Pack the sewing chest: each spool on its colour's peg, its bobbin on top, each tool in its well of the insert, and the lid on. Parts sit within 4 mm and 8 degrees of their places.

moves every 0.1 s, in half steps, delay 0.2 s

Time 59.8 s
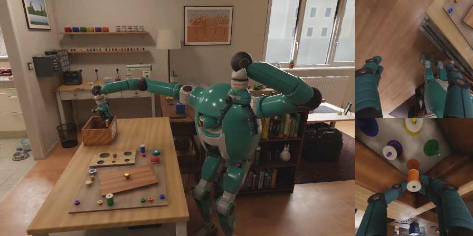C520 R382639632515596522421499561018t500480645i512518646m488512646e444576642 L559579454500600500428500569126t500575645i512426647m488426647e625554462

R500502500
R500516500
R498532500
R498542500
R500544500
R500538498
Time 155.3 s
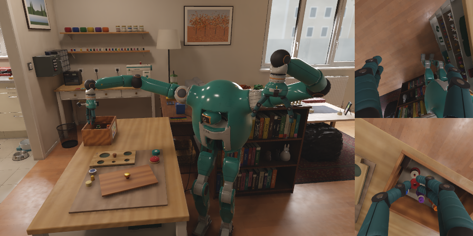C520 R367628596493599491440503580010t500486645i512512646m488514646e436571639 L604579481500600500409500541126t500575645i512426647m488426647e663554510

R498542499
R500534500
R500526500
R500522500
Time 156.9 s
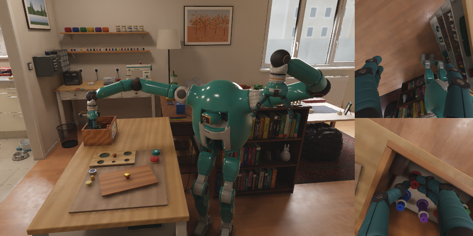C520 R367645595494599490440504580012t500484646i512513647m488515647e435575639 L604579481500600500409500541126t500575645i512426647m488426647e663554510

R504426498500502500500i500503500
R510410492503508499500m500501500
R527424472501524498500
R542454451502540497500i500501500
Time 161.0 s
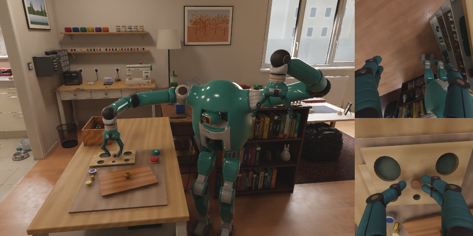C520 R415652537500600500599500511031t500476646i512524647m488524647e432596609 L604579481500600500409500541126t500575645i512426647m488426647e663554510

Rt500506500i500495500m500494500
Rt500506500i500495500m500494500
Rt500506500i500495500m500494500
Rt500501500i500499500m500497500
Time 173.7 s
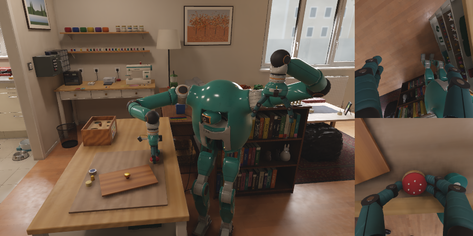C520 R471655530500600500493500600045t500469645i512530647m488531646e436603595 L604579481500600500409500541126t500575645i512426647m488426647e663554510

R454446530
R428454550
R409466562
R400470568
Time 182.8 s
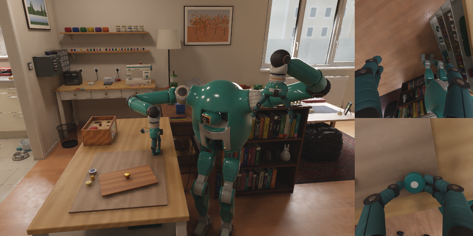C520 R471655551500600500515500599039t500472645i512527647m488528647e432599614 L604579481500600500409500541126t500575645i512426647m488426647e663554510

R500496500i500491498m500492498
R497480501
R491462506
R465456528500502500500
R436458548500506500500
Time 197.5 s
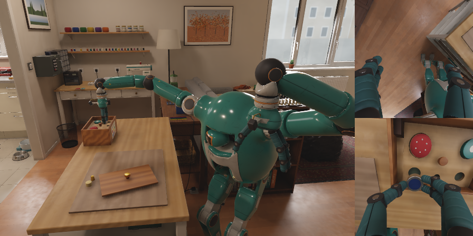C520 R388625598500600500477500597027t500478645i512523647m488522646e462567606 L563579398500600500429500570126t500575645i512426647m488426647e628554405

R496536497502484498500
R498532500500492500500
R500526500
R500520500
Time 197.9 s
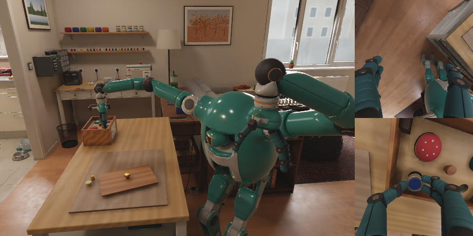C520 R387633597501600502462499593027t500478645i512523647m488522646e461569606 L562579398500600500429500570126t500575645i512426647m488426647e628554405

R500518500
R500512500
R500504500
hold
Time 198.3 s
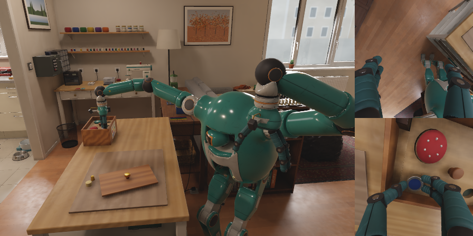C520 R387637598500600501462499592027t500478645i512523647m488522646e460570606 L563579398500600500429500570126t500575645i512426647m488426647e628554405

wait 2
Rt500506498i500495499m500496499
Rt500502500i500498500m500499500
Rt500499500i500501500m500501500
R500498500t500498500i500502500m500502500
R500476500t500497500i500503500m500503500
R501452494500498500500t500496500i500504500m500504500
R504436468t500496500i500503500m500503500
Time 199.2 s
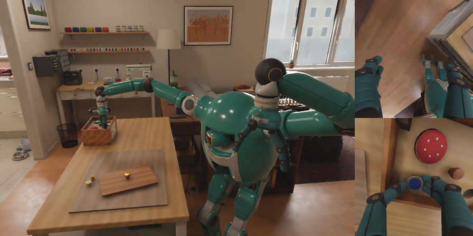C520 R387637598501600501462499592030t500476646i512524647m488524646e460570606 L563579398500600500429500570126t500575645i512426647m488426647e628554405

R509436436
R515464403
R518498379502498500500
R520514367502496500500
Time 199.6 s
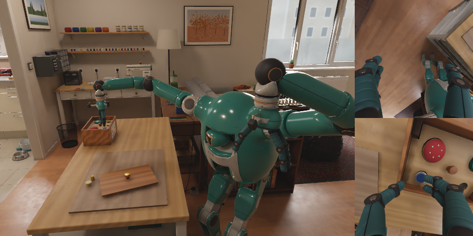C520 R388625591500600501461499592038t500472646i512528647m488527646e461568605 L563579398500600500429500570126t500575645i512426647m488426647e628554405

R520520367500496500500
R520522369500496500500e464540454
R520522367
R520520369500496500500
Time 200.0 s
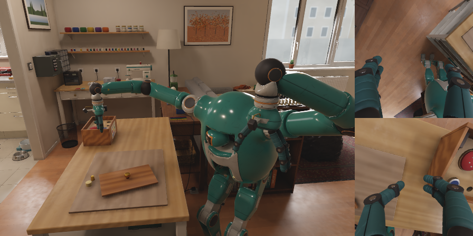C520 R392627564499600503459497591039t500472646i512528647m488527646e456574600 L562579398500600500429500570126t500575645i512426647m488426647e628554405

R520522369500496500500
R518522369502496500500
R520522369
R520522369500496500500
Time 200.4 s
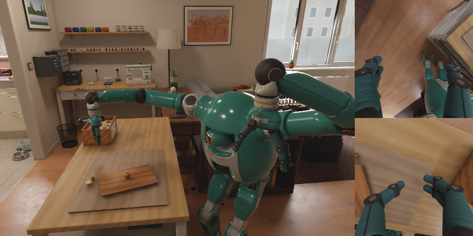C520 R396631535499600503457497590039t500472646i512528647m488527646e448584586 L563579398500600500429500570126t500575645i512426647m488426647e628554405

R519520373500496502500
R519522382
R517522395
R510528427
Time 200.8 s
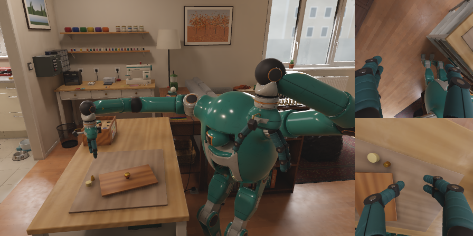C520 R400636507499600504455496589039t500472646i512528647m488527646e444591564 L563579398500600500429500570126t500575645i512426647m488426647e628554405

R507530454500498500500
R502520482
R499506494
R500500500
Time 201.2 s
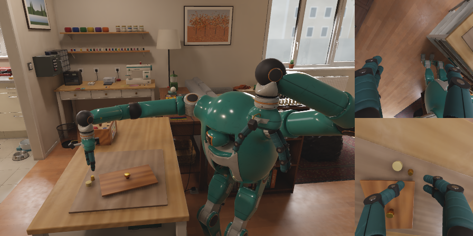C520 R403641491498600504455495589039t500472646i512528647m488527646e444594549 L563579398500600500429500570126t500575645i512426647m488426647e628554405

hold
R500502500t500505500i500495500m500496500
R498516498500502502500t500506500i500494500m500495500
R497532493
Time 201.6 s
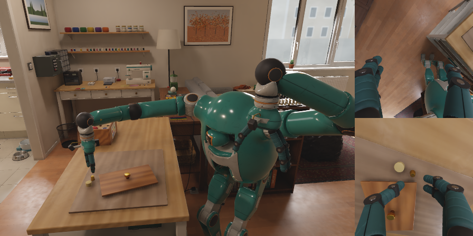C520 R403643489498600504454495589039t500472646i512528647m488527646e444594548 L563579398500600500429500570126t500575645i512426647m488426647e628554405

R497544493t500503499i500497499m500498500
R499548496t500501500i500499500m500498500
R500542500
R500530500
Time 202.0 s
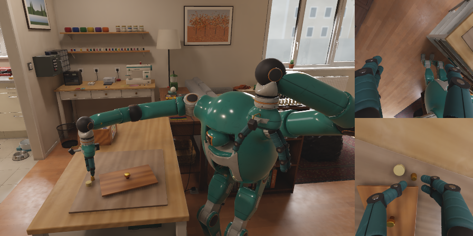C520 R402649488498600504455495589028t500477646i512522647m488523646e445597547 L563579398500600500429500570126t500575645i512426647m488426647e628554405

hold
R500504500
hold
hold
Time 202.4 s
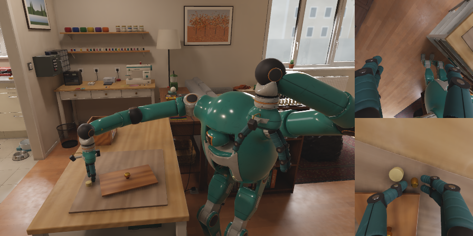C520 R402655488498600504454495589027t500478646i512522647m488522646e445600547 L563579398500600500429500570126t500575645i512426647m488426647e628554405

Rt500506500i500494500m500496500
hold
Rt500506500i500494500m500495500
Rt500506500i500494500m500495500
Rt500506500i500494500m500495500
Rt500506500i500494500m500495500
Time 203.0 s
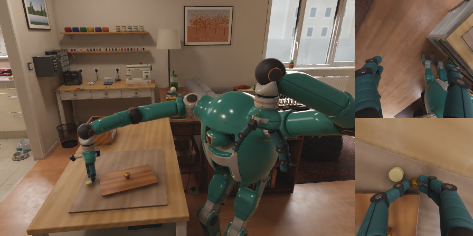C520 R402655488498600504455495589017t500483646i512517647m488518646e445600547 L563579398500600500429500570126t500575645i512426647m488426647e628554405

Rt500506500i500494500m500495500
Rt500502499i500498499m500499500
Rt500505497i500496497m500497498
Rt500509495i500493496m500494497
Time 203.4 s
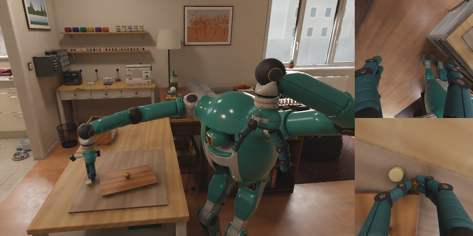C520 R402655488497600504455495589007t500489646i512512648m488513647e445600547 L563579398500600500429500570126t500575645i512426647m488426647e628554405

Rt500510495i500492497m500493497
hold
R500490500
R500472502
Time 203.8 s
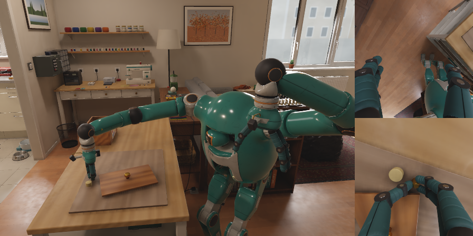C520 R402655488498600504455495589005t500490645i512511646m488513646e445600547 L563579398500600500429500570126t500575645i512426647m488426647e628554405

R498462522
R493464556
R489466587500502500500
R487468607
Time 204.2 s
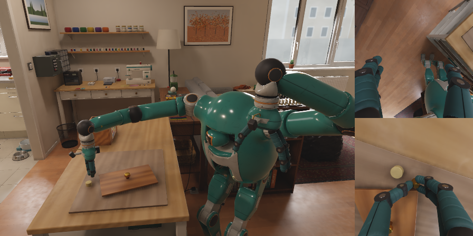C520 R402650490497600504454495589005t500490645i512511647m488513646e445597549 L563579398500600500429500570126t500575645i512426647m488426647e628554405

R485470617500504498500
R484468621498504498500
R486468622498504500500
R486470624500504500500
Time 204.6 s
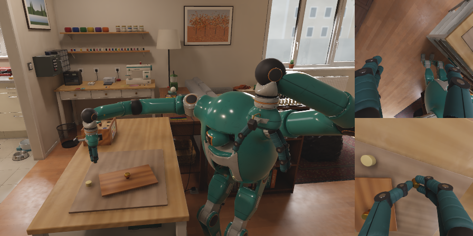C520 R399643512497600504456495590004t500490645i512511647m488513646e444593569 L562579398500600500429500570126t500575645i512426647m488426647e628554405

R484470621500506498500
R485470619500506498500
R484468621
R484468621500504500500
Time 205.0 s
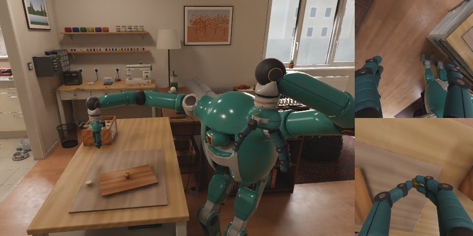C520 R396636538498600503459496591004t500490645i512511647m488513646e449584589 L563579398500600500429500570126t500575645i512426647m488426647e628554405

R486468624500506500500
R486470622502506500500
R484470621502504500500
R484468621500504500500
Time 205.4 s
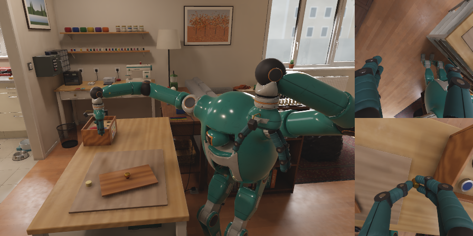C520 R393629565499600503462496593004t500490645i512511647m488513646e457573602 L563579398500600500429500570126t500575645i512426647m488426647e628554405

R484468621500504500500
R484468623502504500500
R487480616502504500500
R490496602
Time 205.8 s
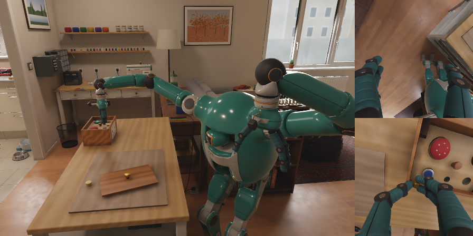C520 R390622591499600504465496594004t500490645i512511647m488513646e463564606 L563579398500600500429500570126t500575645i512426647m488426647e628554405

R491514578
R493532544
R496532520
hold
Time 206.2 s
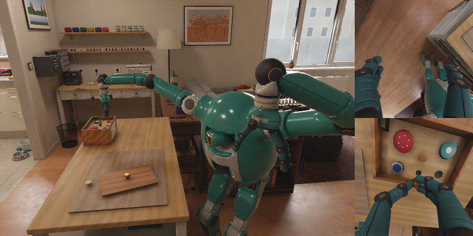C520 R388621612499600504467496594004t500490645i512511647m488513646e463565607 L563579398500600500429500570126t500575645i512426647m488426647e628554405

hold
hold
hold
R501516496501500504500
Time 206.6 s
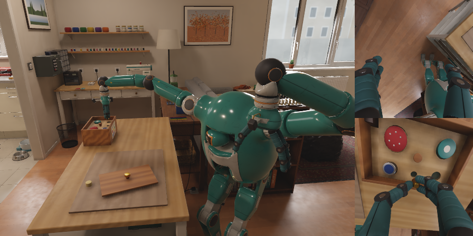C520 R387625615499600504467496594004t500490645i512511647m488513646e462567607 L563579398500600500429500570126t500575645i512426647m488426647e628554405

R501532494503500505500
R501538496503500505500t500508497m500492497
R498538498
R500532500
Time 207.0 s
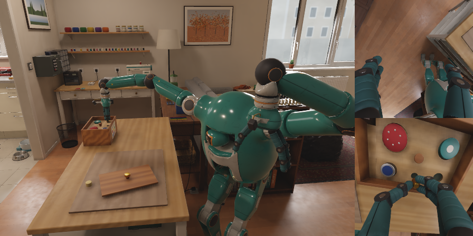C520 R387629614497600506467494594004t500490645i512511647m488513646e463565607 L563579398500600500429500570126t500575645i512426647m488426647e628554405

R500524498
R500520498
R500518500
hold
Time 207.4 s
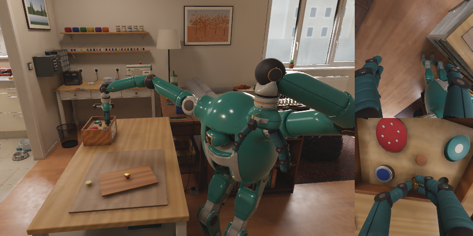C520 R387635614496600506467493594004t500490645i512510647m488512646e464565607 L562579398500600500429500570126t500575645i512426647m488426647e628554405

R500508500
hold
hold
Rt500506498i500495498m500494498
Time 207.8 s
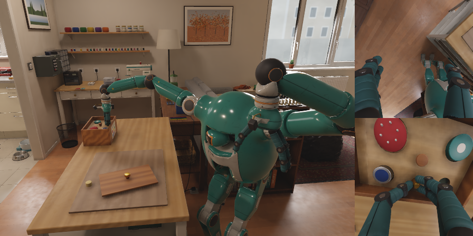C520 R387637614495600506467493594004t500490645i512510647m488513646e463566608 L563579398500600500429500570126t500575645i512426647m488426647e628554405

R500506500500502500500t500502499i500498499m500498499
Rt500499500i500501500m500501500
R500502500t500497500i500502500m500502500
R500478500500498498500t500497500i500503500m500503500
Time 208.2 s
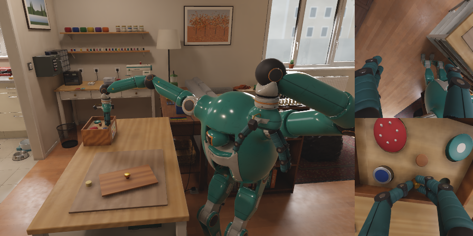C520 R387637614495600506468493594005t500490645i512511647m488514646e463566608 L563579398500600500429500570126t500575645i512426647m488426647e628554405

R501450494t500496500i500504500m500503500
R505434466t500487500i500513500m500512500
R507436434500498500500t500487500m500510500
R509462402498494500500m500507500
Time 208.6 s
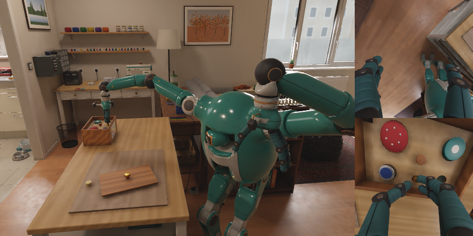C520 R387630613496600506467493594014t500485645i512515647m488517647e464565607 L562579398500600500429500570126t500575645i512426647m488426647e628554405

R512494380498490498500m500502500
R513512370498488498500
R514516368498486498500
R514516368496484497500
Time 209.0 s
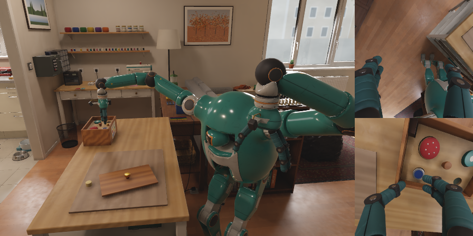C520 R390624591496600505462493592035t500474645i512526647m488526647e464562607 L563579398500600500429500570126t500575645i512426647m488426647e628554405

R513516370496484497500e460558468
R512518370498486498500e460556455
R512516368498486498500e458558443
R514516368498486498500
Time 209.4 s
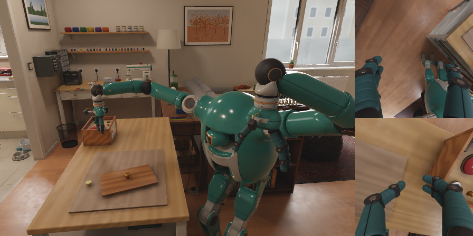C520 R392628562497600504452495587035t500474645i512526647m488526647e458573602 L562579398500600500429500570126t500575645i512426647m488426647e628554405

R513518370498486498500
R513516370498484498500
R513518370498484498500
R513516372498486500500
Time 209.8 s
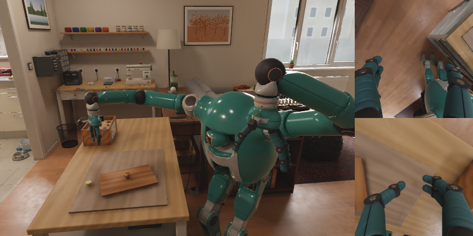C520 R395631534498600502443497582035t500474645i512526647m488526647e448584587 L563579398500600500429500570126t500575645i512426647m488426647e628554405

R513516370498486500500
R513516370498486498500
R513516372498488498500
R513516382498492500500
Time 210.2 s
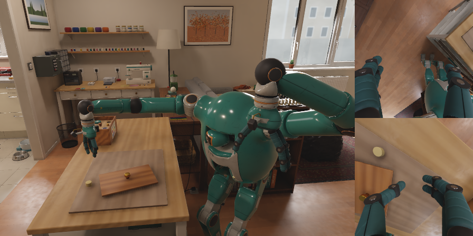C520 R398635506500600501434499575035t500474645i512526647m488526647e444591565 L563579398500600500429500570126t500575645i512426647m488426647e628554405

R512518400500494502500
R508524428
R503528456
R500520480
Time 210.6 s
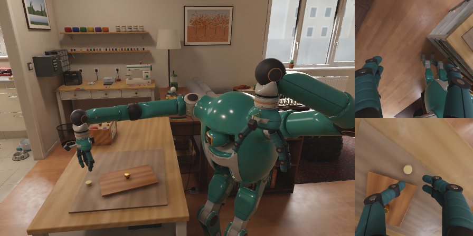C520 R401639482500600501430500571035t500474645i512526647m488526647e446592541 L563579398500600500429500570126t500575645i512426647m488426647e628554405

hold
hold
hold
R502516502498498500500
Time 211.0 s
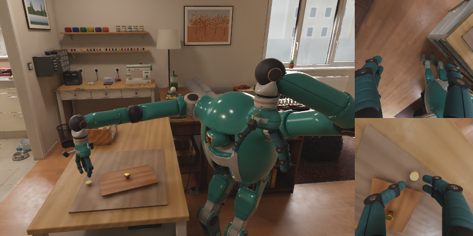C520 R401642477500600501430499571035t500474645i512526647m488526647e448593534 L562579398500600500429500570126t500575645i512426647m488426647e628554405

R504534503
R503548505
R502550502
R500542500
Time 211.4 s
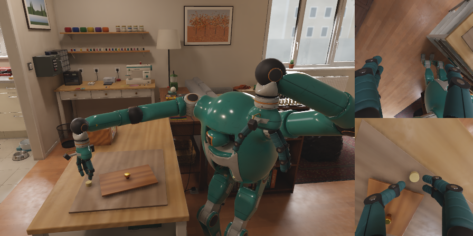C520 R401647478500600500429500570035t500474645i512526647m488526647e447595536 L563579398500600500429500570126t500575645i512426647m488426647e628554405

R500530500
R500514500
hold
R500500500
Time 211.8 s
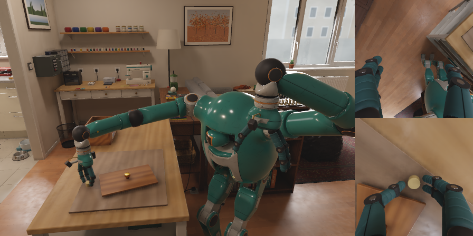C520 R401655478500600500429500570035t500474645i512526647m488526647e448599536 L563579398500600500429500570126t500575645i512426647m488426647e628554405

hold
Rt500503501i500495500m500496500
R500500498t500504501m500495500
Rt500504500i500495500m500495500
R500500498t500506500i500494500m500495500
Rt500506500i500494500m500495500
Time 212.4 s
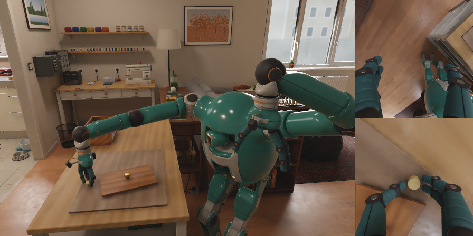C520 R401656478500600500429500570030t500476646i512523647m488523647e448600536 L563579398500600500429500570126t500575645i512426647m488426647e628554405

Rt500505500i500494500m500495500
Rt500501500i500499500m500495500
Rt500503499i500497499m500499500
Rt500507497i500495498m500497498
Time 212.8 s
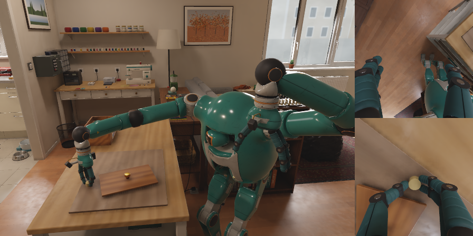C520 R401656478500600500429500570020t500481646i512518647m488518647e448600536 L563579398500600500429500570126t500575645i512426647m488426647e628554405

Rt500510496i500492497m500495497
Rt500508497i500494498m500495498
Ri500494498
R500496500
